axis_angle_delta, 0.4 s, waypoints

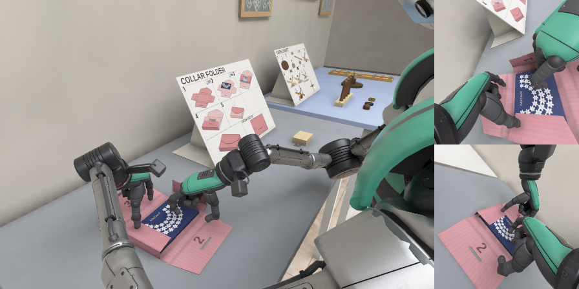R 459 97 849, 13 9 -99, 88 44 16, 39, tips 15 10 113, 15 84 115, 6 44 74, -10 41 66, -22 39 60. L 576 144 848, -6 -2 -100, -52 86 1, 59, tips 15 5 124, 15 -96 125, 7 -44 74, -10 -40 66, -22 -39 60. Base. Camera 134 457 1289, 51 -73 -46, -81 -58 1

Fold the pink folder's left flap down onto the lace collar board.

right position: 0.9 -3.0 3.0; rotation: 0.67 -0.41 -0.62 12.1; gripper: 3.9; thumb: 0.0 0.1 0.0; index: -0.1 -0.1 0.0; middle: 0.0 0.0 0.0; ring: 0.0 0.0 0.0; little: 0.1 -0.1 0.0
left position: -0.1 0.0 -0.5; rotation: -0.94 -0.35 -0.01 0.7; gripper: 4.4; thumb: 0.1 -0.5 0.1; index: 0.0 0.0 0.0; middle: 0.0 0.0 0.0; ring: -0.1 0.0 -0.1; little: 0.1 0.0 0.0
base: 0.0 0.0 0.0
